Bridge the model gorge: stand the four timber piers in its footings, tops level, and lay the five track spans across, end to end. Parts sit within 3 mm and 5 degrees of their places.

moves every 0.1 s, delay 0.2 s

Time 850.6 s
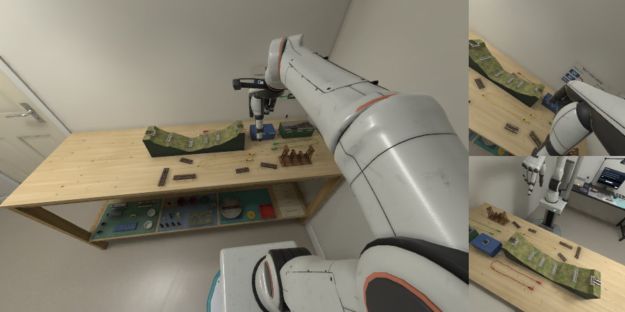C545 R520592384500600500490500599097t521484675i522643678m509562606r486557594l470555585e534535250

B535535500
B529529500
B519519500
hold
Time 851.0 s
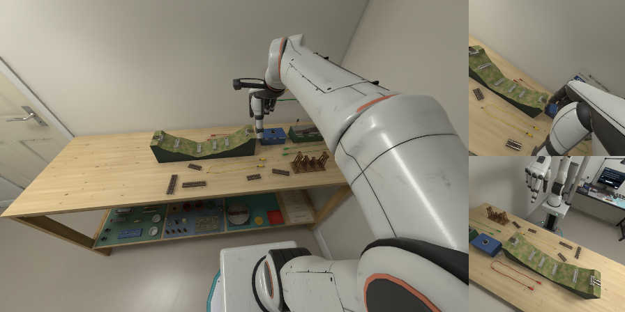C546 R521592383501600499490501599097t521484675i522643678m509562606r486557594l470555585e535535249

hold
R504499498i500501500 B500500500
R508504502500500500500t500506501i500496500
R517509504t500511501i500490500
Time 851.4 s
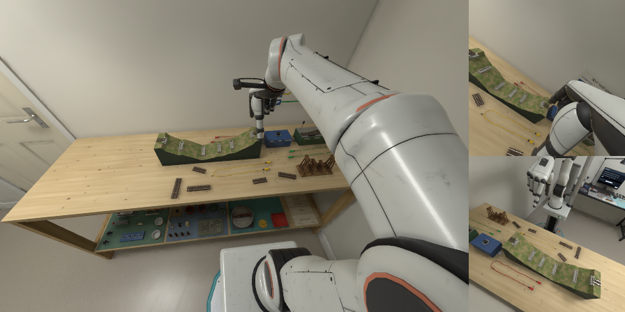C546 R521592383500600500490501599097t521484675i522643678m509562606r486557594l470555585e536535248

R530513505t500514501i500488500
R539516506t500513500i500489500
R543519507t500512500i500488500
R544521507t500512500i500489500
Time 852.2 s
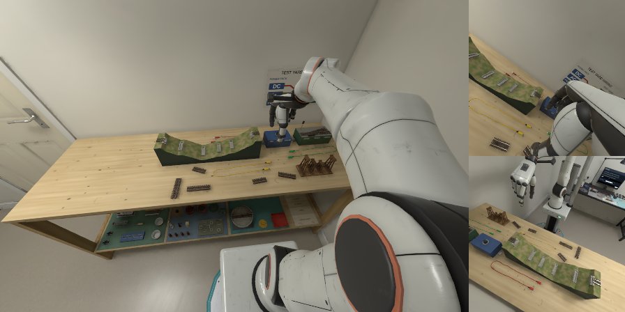C546 R548605388500600499489501599054t522514677i522616678m509562606r486557594l470555585e533534257

R541522506t500509500i500495500
R542522507t500504500i500492499m500500499r499501499l500500499
R541523507t500499500i500498500m500500499r499501500l500501500
R541524506501500500500t500501500i500498500l500501500
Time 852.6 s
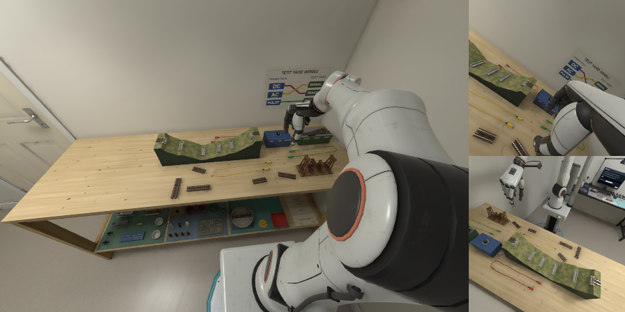C546 R567615391500600499489501599037t522526677i522607678m509562606r486557594l470555585e536533267

R540525506t500512498i500490498m500500498r500500498l500500498
R539526506t499502500i499501500m500500501r501500500l500499500
R536528505r500500501
R534529505t500495501
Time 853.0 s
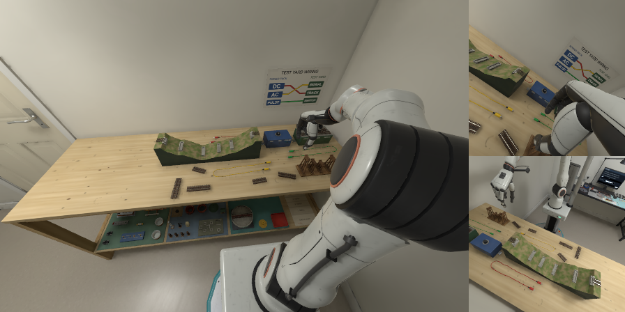C546 R584626394499600500488500599027t522532676i522599677m509561604r486557592l469556583e543535278

R526529504
R516527503
R507521501
R501515499
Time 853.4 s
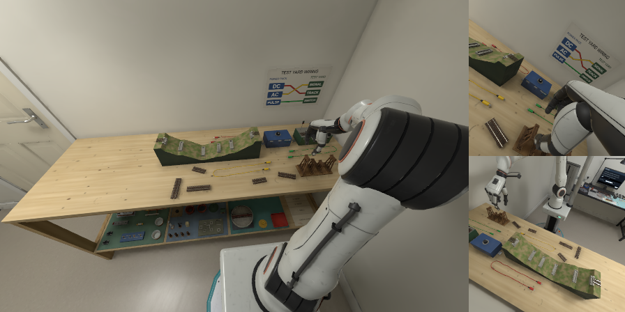C546 R597639397499600500489500599035t521527677i521605678m509562606r486557594l469555585e551538287

R499506499
R499501499
hold
hold
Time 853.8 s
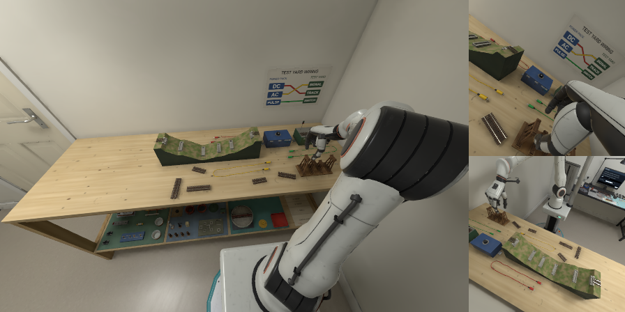C546 R599644397499600500489500599035t521527677i521605678m509562606r486557594l469555585e552538288

hold
hold
R499499499
R499498499
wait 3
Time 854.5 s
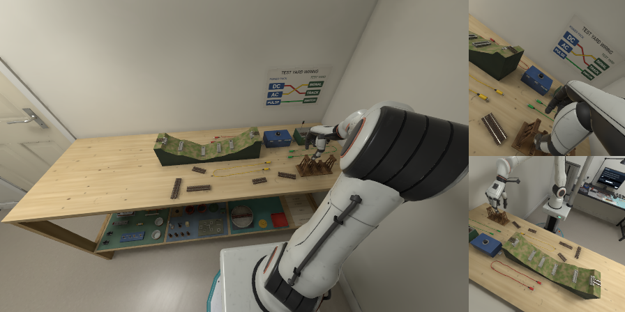C546 R599644397500600500489500599035t521527677i521605678m509562606r486557594l469555585e552538288

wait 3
R498505498
R497511496
R496515496
R497514497t500503500i500497500
R498513498t500505499i500496499m500500499r500500499
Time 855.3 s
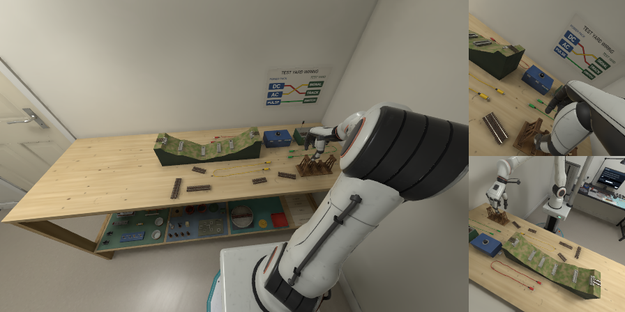C546 R598647396500600500489500599035t521527677i521605678m509562606r486557594l469555585e552538288

R499510499t500503500i500498500m500501500r501500500
R499506499t500503500i500498500r500500499
Rt500505499i500494499m500500497r500500497l501501497
Rt500501500i500499500m500499500r499500500l501500500
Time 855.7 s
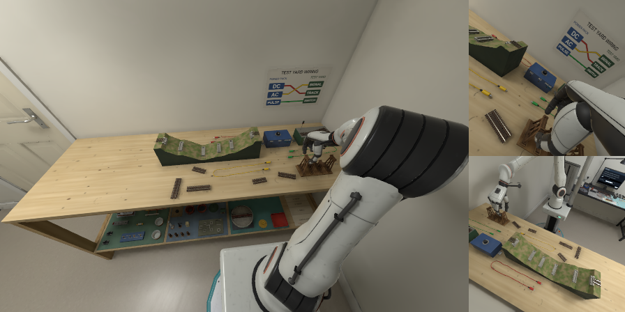C546 R597653395500600500489500599030t521531676i521603678m509562605r486557594l469555585e553539290

Rt500501500i500499500m500500501r500500501
R500499499t500505501i500495501
Rt500499500i499500500
Rt500504499i500495499m500500499r500500499l500501499
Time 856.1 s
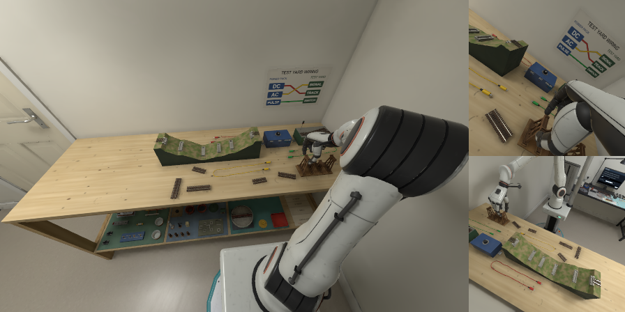C546 R597653395500600500489500599024t522535676i522600678m509562605r486557593l470555584e553539290

Rt501507498i501493498m500500495r500500496l501500496
Rt500511498i501490498l501501496
Rm500500495r500500496l501501496
Rt500509499m500500496r500500496l501501496
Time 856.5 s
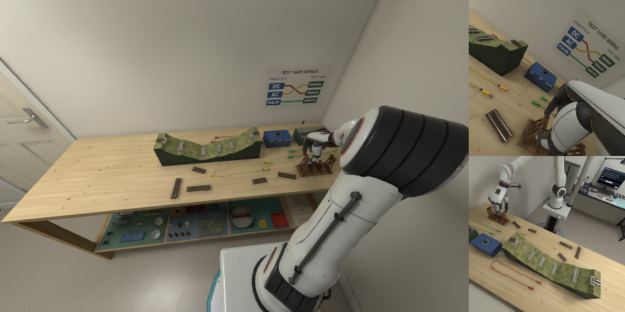C546 R597653395500600500489500599022t522536676i522597678m509562601r486557590l470556581e553539290

Rm500500496r500500496
Rm500500496r500501496l500501497
Rm500500496r500501496l500501497
R500498499m500500496r499501496l500501497
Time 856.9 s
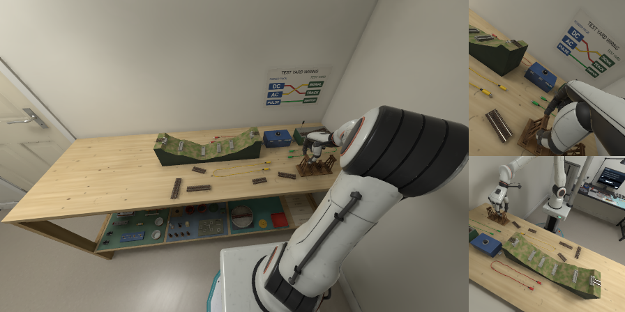C546 R597653395500600500489500599022t521537676i522597677m509562596r486557585l470557577e553539290

R500490499t501509498m500500496r499501497l500501497
R499481500
R496468500m500502498r500502498l500501498
R492458501
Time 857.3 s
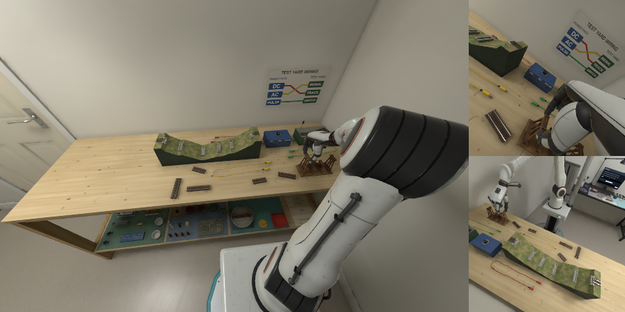C546 R597649395500600500489500599022t521537676i521597678m509562591r486558581l469559573e552538288

R486451503
R478453504t501508498m500500499r499502499
R470456506
R463460508
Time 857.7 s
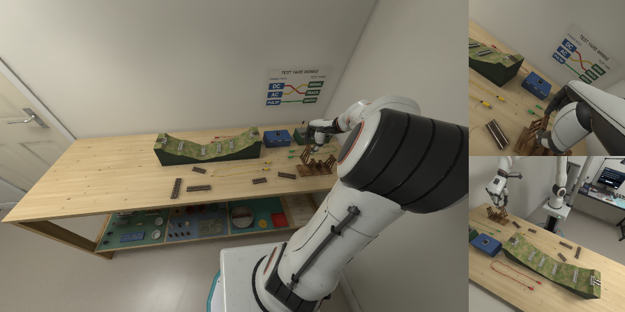C546 R591630397500600501489499599022t521537676i521597678m509564589r486560580l469559572e546536281

R458467509
R455473509
R451478510
R449482511
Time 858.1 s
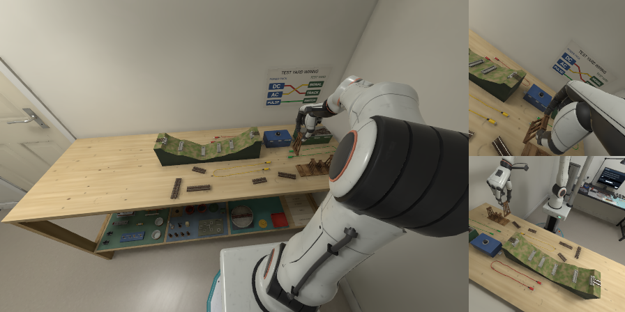C546 R574616401500600500489500599022t522537676i521597678m509564589r485561579l469559572e540534276

R449487511
R448490511
R448494511
R447496512
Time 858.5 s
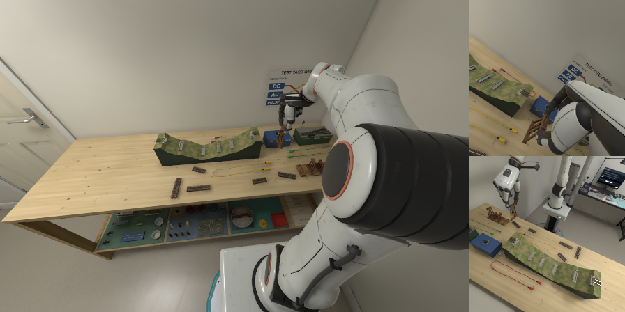C546 R552610406501600500489500599022t522537676i521597678m509564589r485561579l469559572e537534273

R448498512
R448500511
R448502511
R447504511
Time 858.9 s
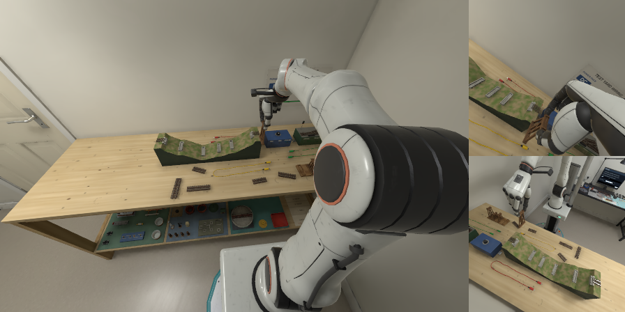C546 R530609411501600500489500599022t522537676i521597678m509564589r485561579l469559572e535534276

R449505511
R449507511
R449508511
R449510511
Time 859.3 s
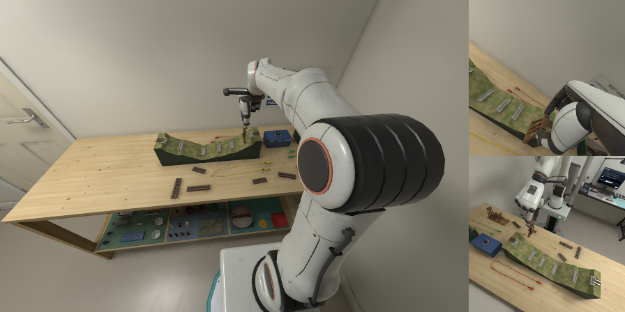C546 R507612416501600500489500599022t522537676i521597678m509564589r485561579l469559572e532535283

R449512511
R450513510501500502500
R451515510
R452516510501500501500
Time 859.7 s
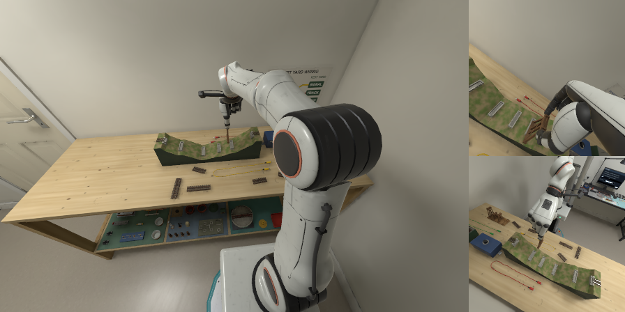C546 R484617421500600500489500599022t522537676i521597678m509564589r485561579l469559572e526538292

R453519510
R454521510
R457525509
R461528508
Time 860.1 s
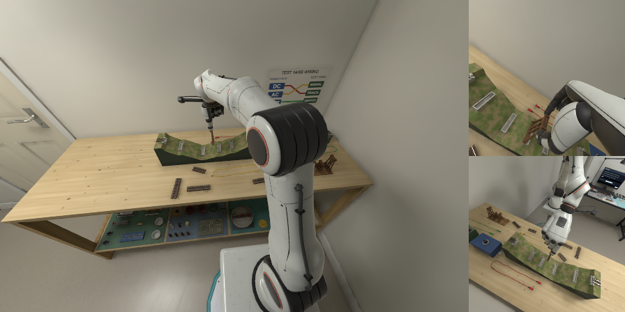C546 R463625426500600500489500599022t522537676i521597678m509564589r485561579l469559572e517544302

R473527506
R485524504
R495519501
R501514500
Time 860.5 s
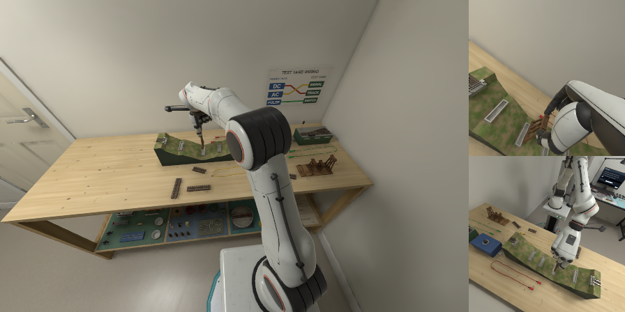C546 R450637429500600500489500599022t522537676i521597678m509564589r485561579l469559572e510550309

R503506499
R502502499
hold
hold
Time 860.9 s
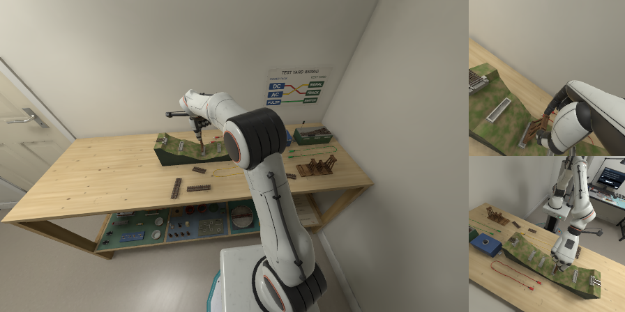C546 R450641429500600500489500599022t522537676i521597678m509564589r485561579l469559572e509550310

hold
R502498499
R503498499
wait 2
R502499499
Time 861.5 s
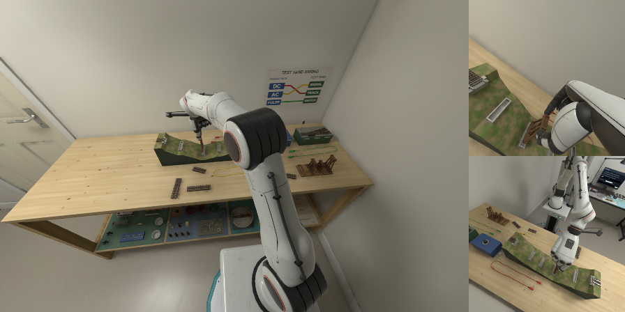C546 R450641429500600500489500599022t522537676i521597678m509564589r485561579l469559572e509550310

hold
hold
hold
hold
hold
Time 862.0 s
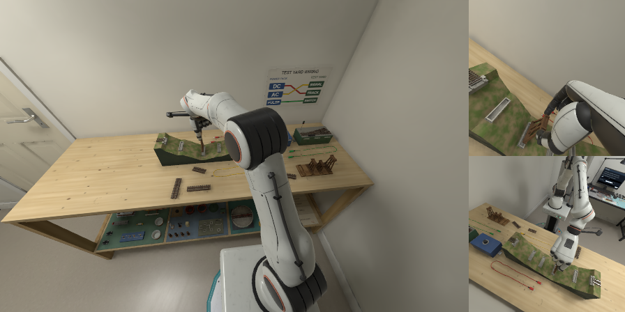C546 R450641429500600500489500599022t522537676i521597678m509564589r485561579l469559572e510550310

R501500499
R501502499
R502504499
R502504499
R502504498
R502505498
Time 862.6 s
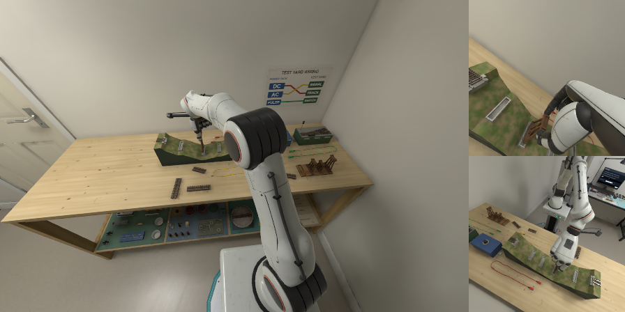C546 R451643429500600500489500599022t522537676i521597678m509564589r485561579l469559572e509550310

R502504498500499500500
R501502499
R501501499
R501502499
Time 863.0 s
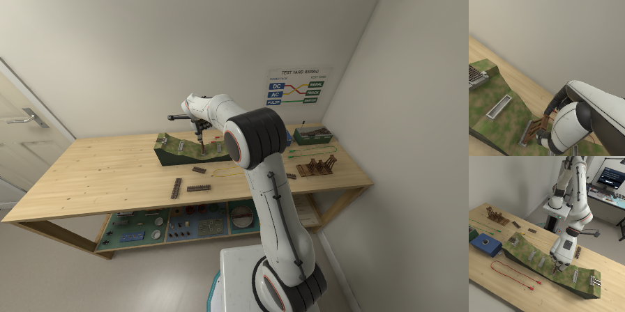C546 R451645429500600500488500599022t522537676i521597678m509564589r485561579l469559572e509550310

R501502499
R501502500
R501502499
R501502499
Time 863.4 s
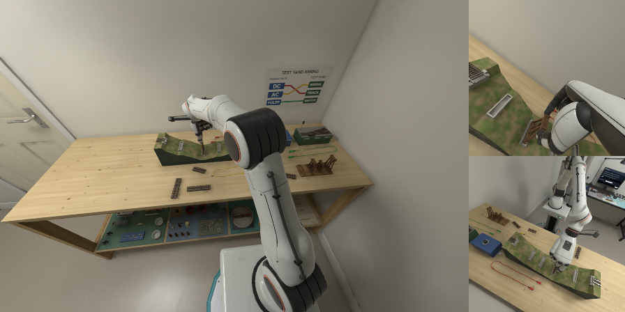C546 R451647429500600500488500599022t522537676i521597678m509564589r485561579l469559572e509551311

R500502499
hold
hold
hold
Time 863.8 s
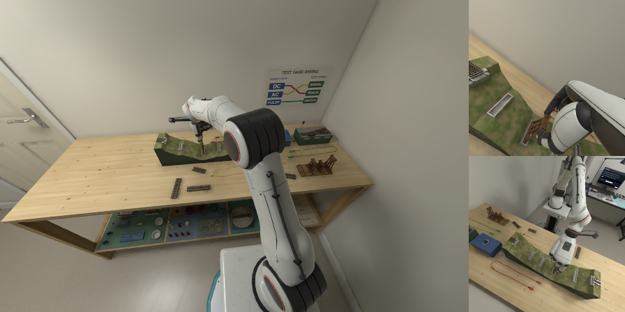C546 R450648429500600500488500599023t522537676i521597677m509564589r485561579l469559572e509551311

Rt500505499i500495499
R501499499t500501500i500499500
Rt500499500i500501500
Rt500498500i500502500
Rt500499500
R502498499
R502497499t500498500i500502500
R501490499t500494500i500505500m500499506r500498505l501498505
R502481499m500499508l500498504
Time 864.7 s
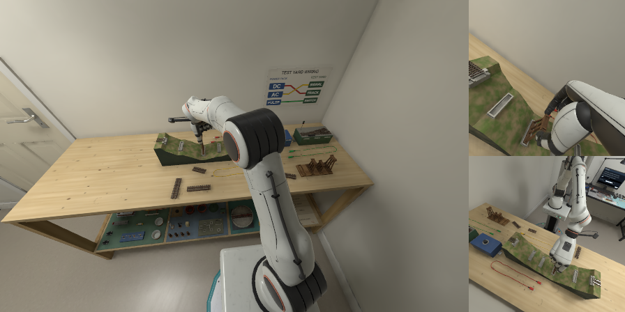C546 R451648429500600500488500599026t521534676i521600678m509564589r485561579l469559572e509551311

R506472498m500499508r501497509l500498508
R513468497t500498500m500500509r501499506l500499505
R526467495m500500508r500500505l501500502
R540469493r500500503l501500502
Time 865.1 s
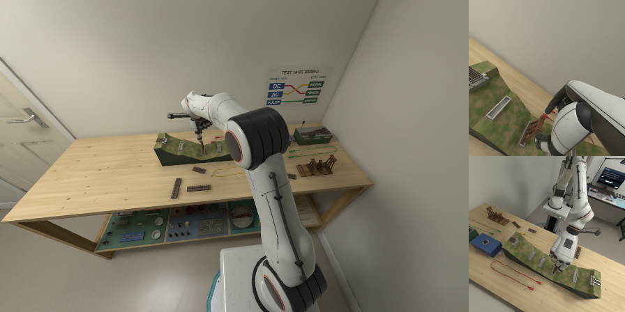C546 R452639428500600501488499599033t521529676i521604678m509562598r486558588l469556579e512548308

R548475492m500500503r499500503l501500502
R552480492r500500503l500500502
R554484491r500499502l500500502
R554487491
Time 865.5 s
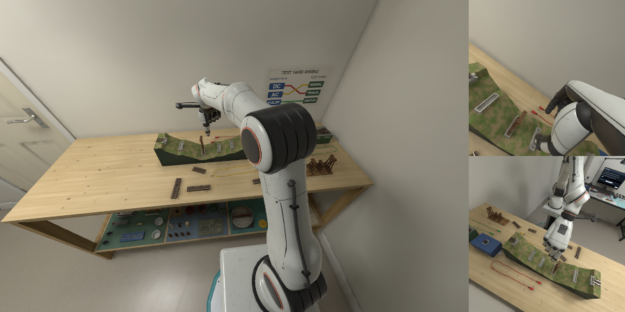C546 R469627426499600501488499599034t521528676i521605678m509562605r486558592l470556582e521541299

R555490491l501499502
R555492491
R555493491
R554494490
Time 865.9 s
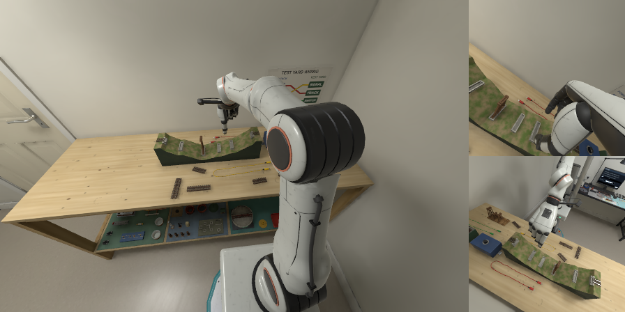C546 R492623422499600501488499599034t521528676i521605678m509562605r486557594l470556584e529537290

R554495491
R555496491
R555497490
R555498490
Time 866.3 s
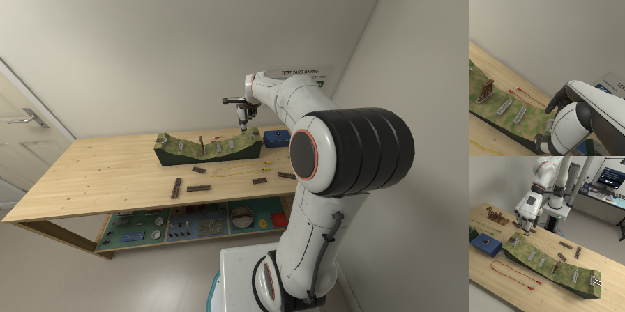C546 R515620419499600501488499599034t521528676i521605678m509562605r486557594l470555584e534535284

R554499491
R554500491
R555500491
R554501491
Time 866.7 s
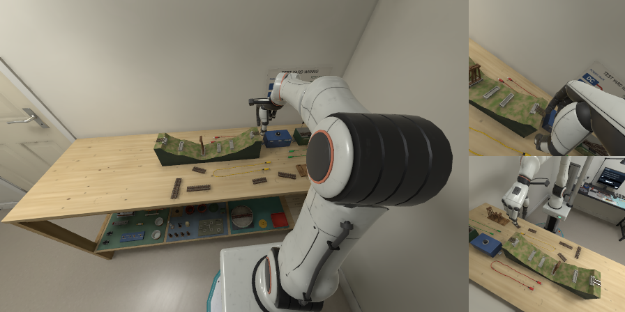C546 R539620415499600501488499599034t521528676i521605678m509562605r486557594l470555584e538535281

R555503491
R555504490
R555504490
R554505491
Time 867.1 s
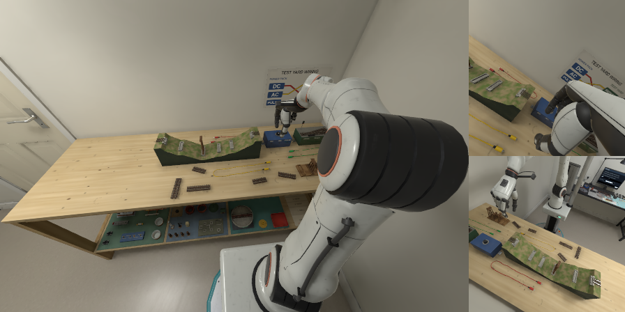C546 R562621411499600501488499599034t521528676i521605678m509562605r486557594l470555584e542535283

R553506491
R553507491
R553508491
R553510491
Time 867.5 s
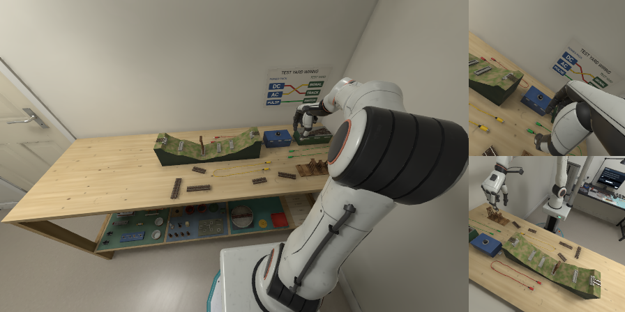C546 R586624408499600500488499599034t521528676i521605678m509562605r486557594l470555584e548537287

R553512491
R552513491
R551515491500500498500
R550519491
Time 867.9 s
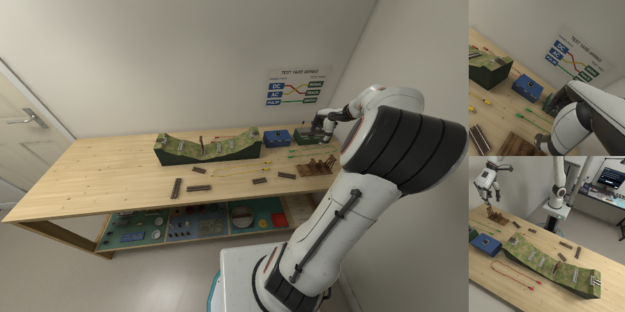C546 R609628404499600500488500599034t521528676i521605678m509562605r486557594l470555584e558541293

R546524492
R542529492
R529529495
R514526497
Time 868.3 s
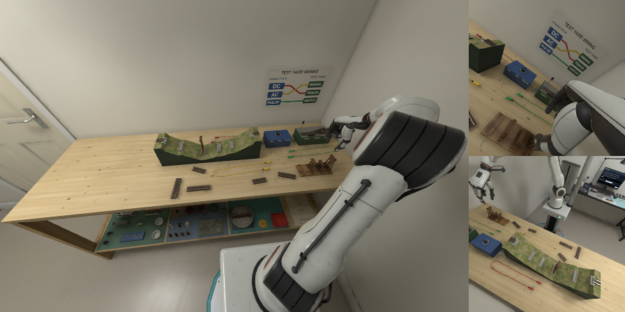C546 R630638401499600500488500599034t521528676i521605678m509562605r486557594l470555584e570548299

R504520498
R500514499500501499500
R499506499
hold
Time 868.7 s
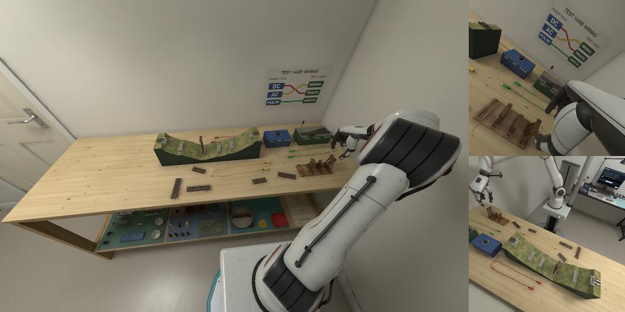C546 R636649400499600500488500599034t521528676i521605678m509562605r486557594l470555584e574551301

hold
hold
hold
R498499500
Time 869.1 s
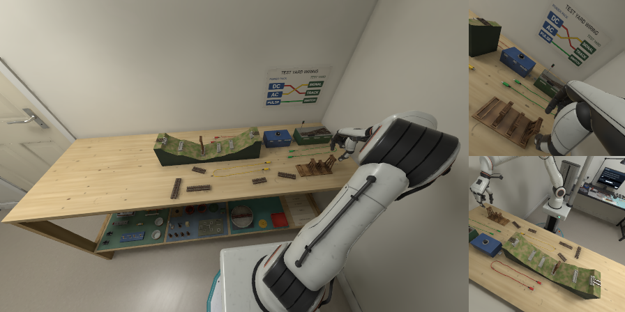C546 R636650400500600500489500599034t521528676i521605678m509562605r486557594l470555584e574551301

R496499500
hold
hold
hold
hold
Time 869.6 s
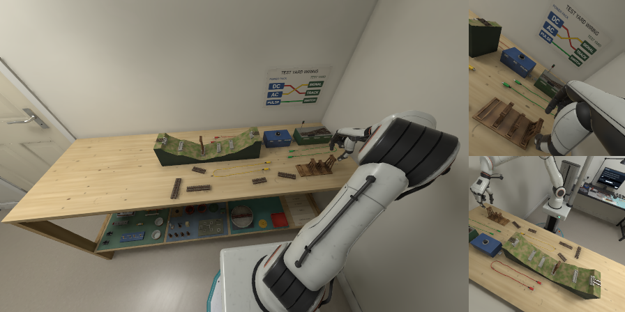C546 R636650400500600500489500599034t521528676i521605678m509562605r486557594l470555584e573551301

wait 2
R499504499
R500509499
R500513499
R500513499t500502500i500498500
R499512498
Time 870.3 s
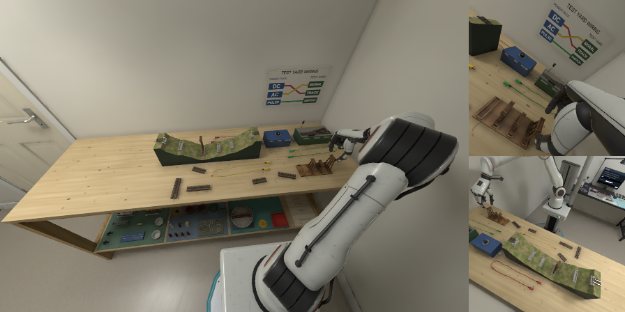C546 R636653400500600500488500599034t521528676i521605678m509562605r486557594l470555584e574552302

R499510499t501506500i501495500m500500497r500501497l500500498
Rt500500501i500501500m499500500r499500500l500500501
Rt500503500i500497500m499500500r500500499l501500500
R499498499t500499500i499500500m500500502r500500502l500500501
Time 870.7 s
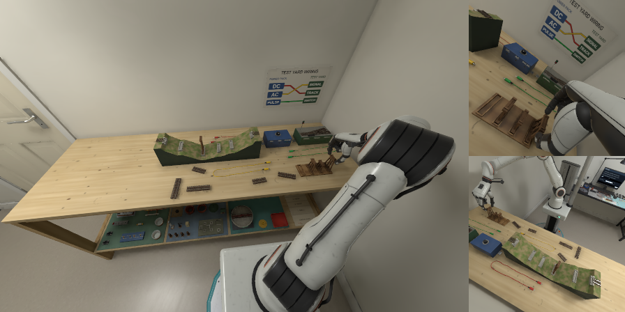C546 R636658400500600500489500599029t522532677i522602678m509562604r486557592l470555584e575553302

Rt500505500i500495501
R499499499t500510500i500491500r500500501
Rt500503500i500498500
Rt500506499i500494499m500500497r500500497l501500498
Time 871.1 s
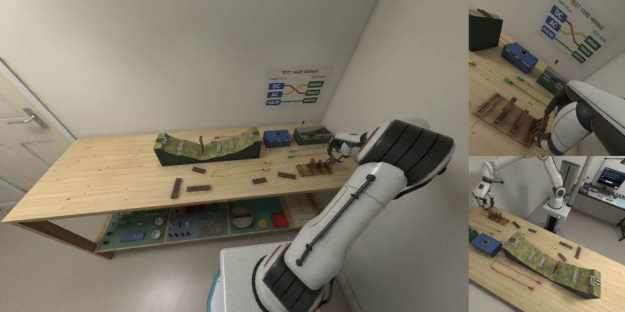C546 R636658400500600500489500599023t522536677i522598679m509562605r486557594l469555585e575553302

Rt500509498i501491498m500499495r500500496l501501496
Ri501490498r500500496
Rt501511498i501489498m500500495r500500496l501501496
Rm500500495r500500496l501501497
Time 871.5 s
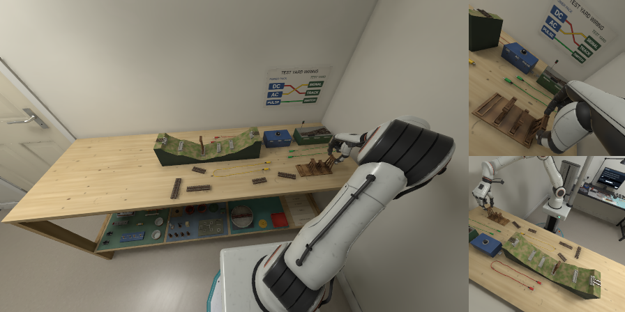C546 R636658400500600500489500599021t521537677i522597678m509561601r486557590l470556581e575553302

Ri501490498m500500496r500501496l501501497
Rm500500496r500501496l500501497
Rm500500496r500501496l500501497
R499494499m500500496r499501496l500501497
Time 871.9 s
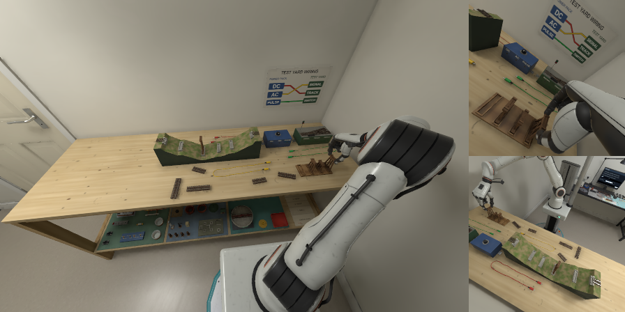C546 R636658400500600500489500599021t521537677i521597678m509561595r486558585l470558577e575553302

R499485499m500501497r499501497l500501497
R494473500
R487462501m500502498r500502498l500501498
R476457504
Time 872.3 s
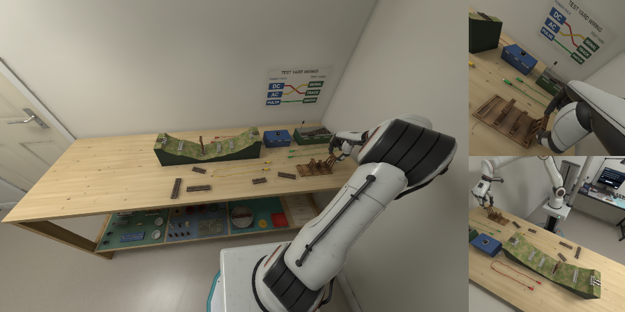C546 R635652400500600500489500599022t521537677i521597678m509562591r486559581l469559573e573551301

R466458506
R458464507
R453468508
R450473509
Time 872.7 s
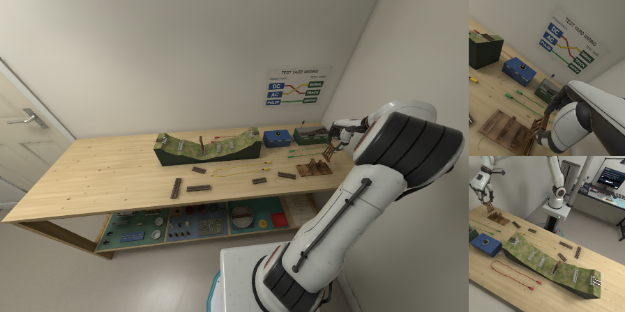C546 R622635403500600500489500599022t521537677i521597678m509564590r486560580l469560572e563544296

R449476509
R447479509
R448482509
R447484510
